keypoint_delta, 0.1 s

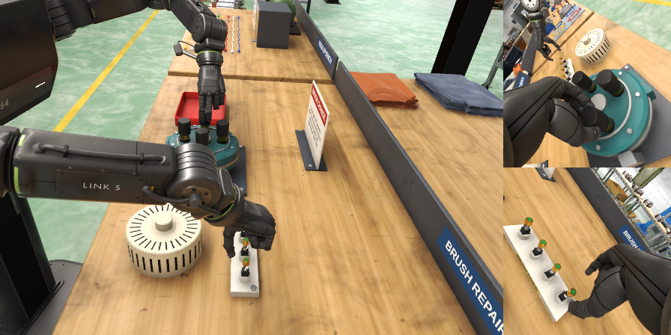R 27 461 441, 0 100 0, 91 0 42, 30, tips 13 10 105, 12 69 105, 5 37 62, -9 33 56, -18 33 50. L -86 419 844, 0 100 2, -13 -2 99, 23, tips 11 -21 104, 20 -57 105, 5 -56 105, -8 -34 52, -18 -33 48. Base. Camera 1435, 4 56 83, 100 -7 0

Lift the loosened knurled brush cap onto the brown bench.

R500500500496500498504500502t500500500i500501500m500500500r500500500l500500500 L499500501487500475511498518t505475491i498513496m500512495r500500498l501500499 B500500500
